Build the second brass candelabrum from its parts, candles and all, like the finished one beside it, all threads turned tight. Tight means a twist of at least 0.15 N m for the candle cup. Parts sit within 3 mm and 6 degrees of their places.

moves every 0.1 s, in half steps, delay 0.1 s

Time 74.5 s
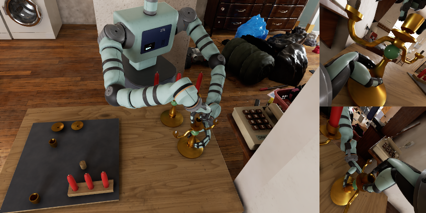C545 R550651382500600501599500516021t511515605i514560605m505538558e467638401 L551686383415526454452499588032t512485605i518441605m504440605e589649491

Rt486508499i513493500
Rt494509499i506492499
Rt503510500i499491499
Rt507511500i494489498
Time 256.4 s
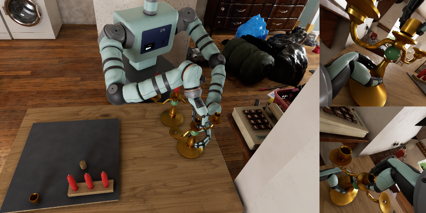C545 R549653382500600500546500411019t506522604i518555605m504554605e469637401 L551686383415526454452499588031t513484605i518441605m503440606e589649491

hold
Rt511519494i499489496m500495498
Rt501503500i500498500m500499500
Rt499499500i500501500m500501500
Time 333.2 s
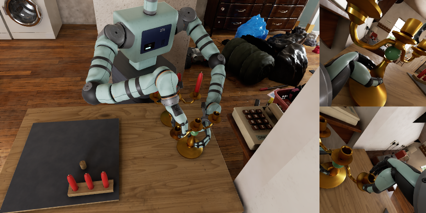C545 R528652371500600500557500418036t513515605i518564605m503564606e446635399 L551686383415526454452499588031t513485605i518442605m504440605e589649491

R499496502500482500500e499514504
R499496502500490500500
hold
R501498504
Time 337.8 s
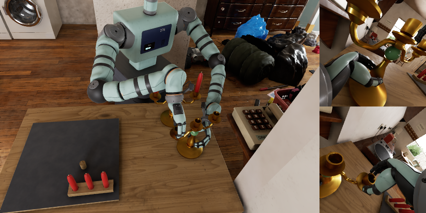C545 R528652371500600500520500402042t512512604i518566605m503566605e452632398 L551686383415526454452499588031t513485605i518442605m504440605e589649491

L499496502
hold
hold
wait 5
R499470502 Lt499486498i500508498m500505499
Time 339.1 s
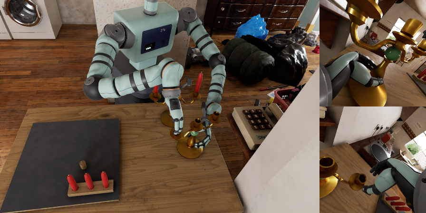C545 R523645369505600499516498401042t512512604i518566605m503566605e449628397 L551686383415526454452499588034t513487605i518441606m503439606e589649491

R398516476493518477500e390526530 L501496504t499502500i500498500m500497500
R398520476493520477500e391524541 L518500517497500503500t499506500i500492500m500493500
R400522477494520475500e392514550 L536504529494500506500t500507500i500489500m500490500
R404522478493518477500e397506556 L539500547t500505500
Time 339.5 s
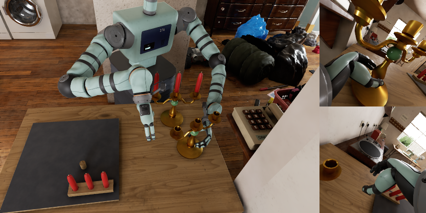C545 R501649363523597492501491400042t512512604i518566605m503566605e424632404 L553686384415524454452500588042t512490605i518436606m503435606e590649492

R404522478493518477500e405502561 L532494562
R401520479493520477500e416508566 L525492570500498500500
R400522478493522477500e427522570 L518490572501494498500t500500499
R401524479493524477500 L510490563501484498500
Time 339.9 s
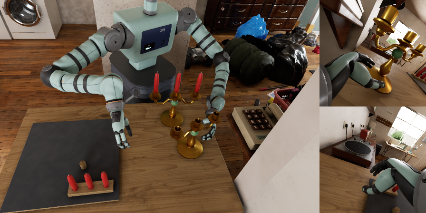C545 R480654357539590483485488402042t512512604i518566605m503566605e402632418 L560685397416524452450500587053t512494605i518429606m503428606e600653504

R406526479494526479500 L509492549501472498500
R412524479494530481500 L511492542503466499500
R420522481494532481500 L511492537503464499500
R427520486496532482500 L509492535501462498500
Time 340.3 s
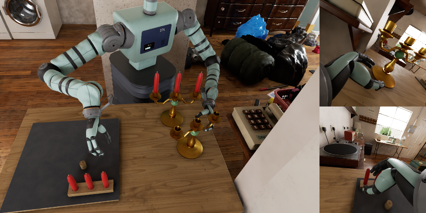C545 R460659351549582470464487407042t512512604i518566605m503566605e391640432 L562684408428527436433500575053t513493604i518429606m503428606e595670523

R432518488495532484500 L509494535501462498500
R443516489494532485500 L507494534501462498500
R448516491496534486500 L506494532500464500500e399546525
R453512490496534488500 L504494525500470500500e423528514
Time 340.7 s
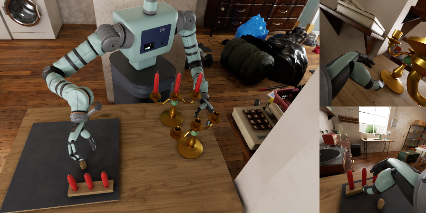C545 R446663348550574455442490419042t512512604i518566605m503566605e389650440 L565683414449529419415500553053t513493604i518429606m503428606e574687534

R456510491496534488500 L503494516500480500500e449514506
R456510491498534489500 L501496509500490500500e472506501
R456510491498534489500 Le490502499
R460514488496532488500
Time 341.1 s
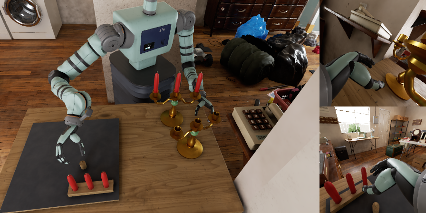C545 R436665345544568441423495437042t512512604i518566605m503566605e392657443 L566683417460529413409500542053t513494604i518429606m503428606e562691536

R465522484496530488500
R483528482498520493500
R500530481499508497500
R506518489e509504492
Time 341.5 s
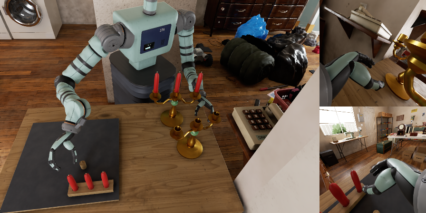C545 R430671340537564433412500452042t512512604i518566605m503566605e398664443 L566683417460529413409500542053t513494604i518429606m503428606e562691536

Re499498496
hold
hold
hold
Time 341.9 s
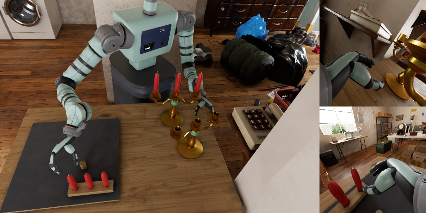C545 R430673339537564433412500452042t512512604i518566605m503566605e398664442 L566683417460529413409500542053t513494604i518429606m503428606e562691536

hold
L499498502
L500498500
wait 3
R509504486t500505500i500496500m500496500
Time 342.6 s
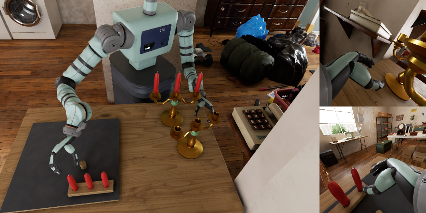C545 R430673339537564433412500452042t512512604i518566605m503566605e398664442 L566683417460529413409500542053t513494604i518429606m503428606e562691536

R516512472t501505500i500497500m500498500
R520512467t500502500i500498500m500498500 L501498503
R519510469t500502500i500498500m500499500
R517506474t501509499i500494499m500496499e519498475
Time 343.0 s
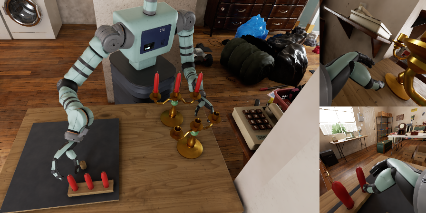C545 R433676333537564433412500452035t513516604i518563605m503564605e402665438 L566683417460529413409500542053t513494604i518429606m503428606e562691536

R512502483498502499500t500501500i500499500m500499500e515496482
R507500492t500508499i500495499m500497499
R502498501500500500500t499497501i500502501m500500501
hold
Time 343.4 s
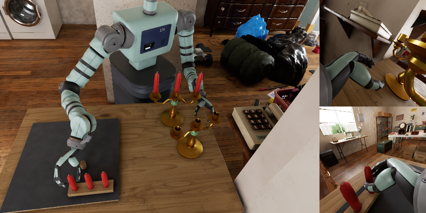C545 R436677329537563432412500453029t513520604i518560605m503562605e406665434 L566683417460529413409500542053t513494604i518429606m503428606e562691536

Rt500496501
Rt500502500i500497500m500497500
Rt500505500i500494500m500494500
Ri500494500
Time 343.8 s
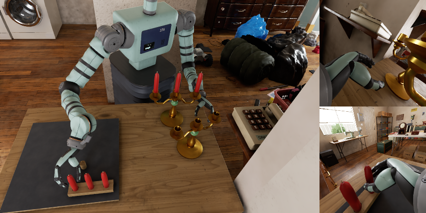C545 R436677329537564432412500452029t513519605i518560606m503560606e406665434 L566683417460529413409500542053t513494604i518429606m503428606e562691536

Rt500505500i500494500m500494500
Rt500504500i500494500m500494500
Rt500504500i500494500m500494500
Rt500504500i500494500m500494500
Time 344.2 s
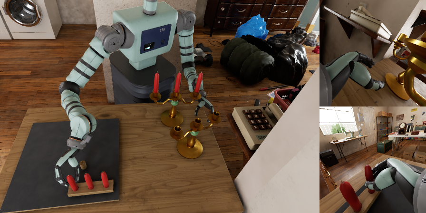C545 R436677329537564432412500452016t513524605i518553606m503553606e406665434 L566683417460529413409500542053t513494604i518429606m503428606e562691536

Rt500499500i500493500m500499500
Rt500505499i500497499m500498499
Rt501510497i500495497m500497498
Rt501512496
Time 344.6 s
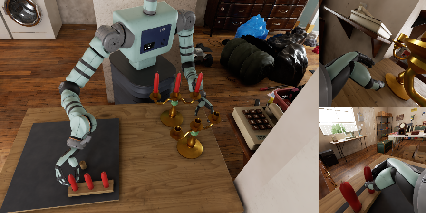C545 R436677329537564432412500452014t512523605i518549606m503551606e406665434 L566683417460529413409500542053t513494604i518429606m503428606e562691536

Rt501509498
Ri499496499
hold
Rt500507498
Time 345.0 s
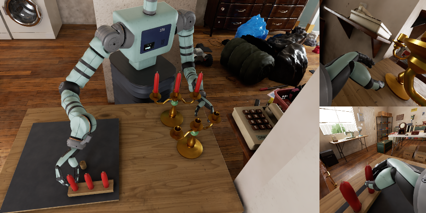C545 R436677329537564432412500452013t513525605i518550605m503551606e406665434 L566683417460529413409500542053t513494604i518429606m503428606e562691536

hold
hold
R499482502
R499468502
R501452503
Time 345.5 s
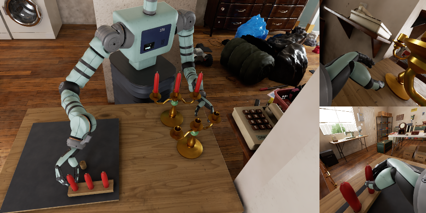C545 R435676329537564432412500452013t513525604i518550606m503551606e406664434 L566683417460529413409500542053t513494604i518429606m503428606e562691536

R501436503
R504416506500498500500e494474479
R511400512500496500500t500508498i500495498e491468476
R523398525500490500500t501509498i500494498e493470478
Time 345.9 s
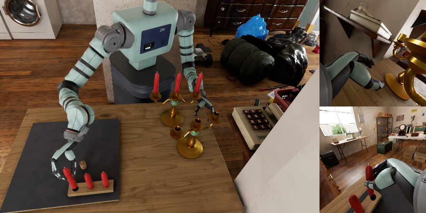C545 R436663329537564433412500452013t513525604i518550606m503551606e405661431 L566683417460529413409500542053t513494604i518429606m503428606e562691536

R535404535500486500500t501510497m501496498e496474482
R541408539500482500500e498474480
R545408541498480499500e501470477
R547410543497480501500i499494498e502466475
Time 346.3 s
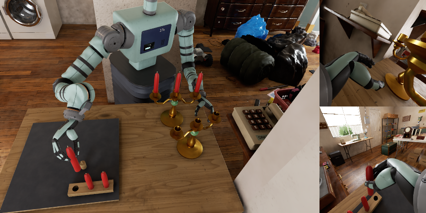C545 R443643335543564437417500444012t513526604i518550605m503551605e404655426 L566683417460529413409500542053t513494604i518429606m503428606e562691536

R547410543500480500500e503460472
R547412543500480500500e504454470
R548412544500480500500
R555416544500478500500
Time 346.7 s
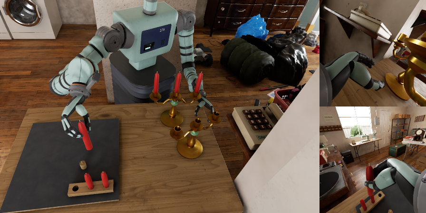C545 R453624345552564443427499432012t513526604i517550605m504551605e404646420 L566683417460529413409500542053t513494604i518429606m503428606e562691536

R560422546500476500500
R567430546500474500500
R575440547500472500500
R584454545500468500500e521456475
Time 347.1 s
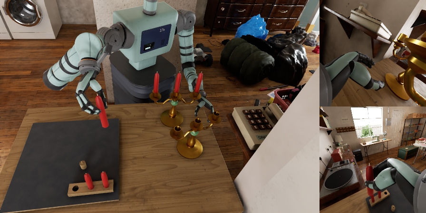C545 R467607354561564453439499420012t513526604i517550605m504551605e405632415 L566683417460529413409500542053t513494604i518429606m503428606e562691536

R590468545500466500500e532470473
R596486541500466500500e539488471
R597500537501466498500e546504471
R598512535501464498500e552524471
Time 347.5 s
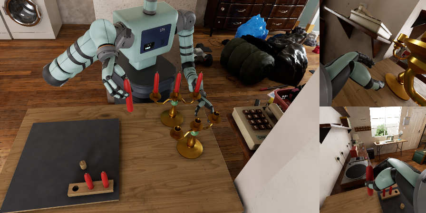C545 R486601364569565468460498408012t513526604i517550605m504551605e411624409 L566683417460529413409500542053t513494604i518429606m503428606e562691536

R598522534498466499500e562532473
R599526532498466499500e568538475
R601526532501466498500e571540478
R599528532501466498500e575540483
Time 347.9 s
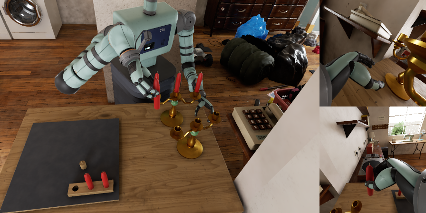C545 R507606372575565486484498401012t513526604i517550605m504551605e424629403 L566683417460529413409500542053t513494604i518429606m503428606e562691536

R599528532500466500500e576540488
R599528532500468500500e578538493
R601528532500468500500
R601528532499466497500
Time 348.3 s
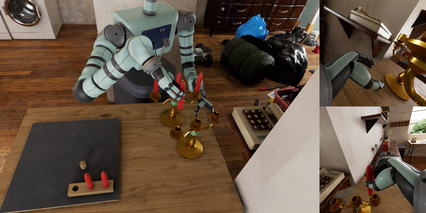C545 R529612379575565505509498400012t513526604i517550605m504551605e440636400 L566683417460529413409500542053t513494604i518429606m503428606e562691536

R599528532499466497500
R599528532500468500500
R599528532500468500500e582524513
R595532530500470500500
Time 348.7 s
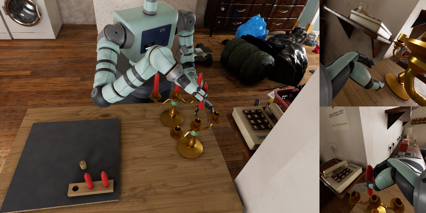C545 R550619386572566524533498406012t513526604i517550605m504551605e456641401 L566683417460529413409500542053t513494604i518429606m503428606e562691536

R587534530498476499500
R562534523499484497500
R537532517
R516520510t500508498i500495498m500497499
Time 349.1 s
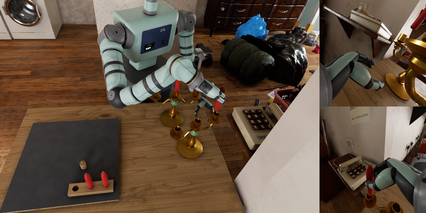C545 R568626392566566536550498413012t513526604i517550605m504551605e469645404 L566683417460529413409500542053t513494604i518429606m503428606e562691536

Rt500507498
hold
Ri500496499
R501498503
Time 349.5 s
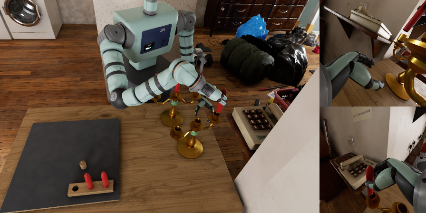C545 R570629393566565537550498414012t513525604i518549605m504551605e470647406 L566683417460529413409500542053t513494604i518429606m503428606e562691536

R502502501498500506500
R500504500496500511500
R500506500497500516500
R501506503498500512500
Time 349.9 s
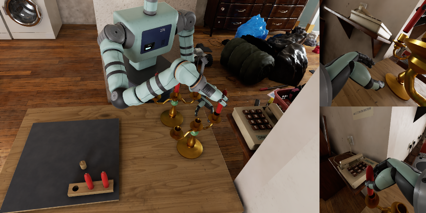C545 R570630392563569536550499414012t513525604i518550605m504551605e471646405 L566683417460529413409500542053t513494604i518429606m503428606e562691536

R501502503498500506500
R499504502
R499506504
R499506504
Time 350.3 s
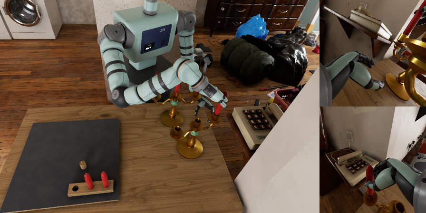C545 R570632392559573535550501414012t513525604i518550605m504551605e472644405 L566683417460529413409500542053t513494604i518429606m503428606e562691536

R499506502
R499506502
R499506502
R499506504
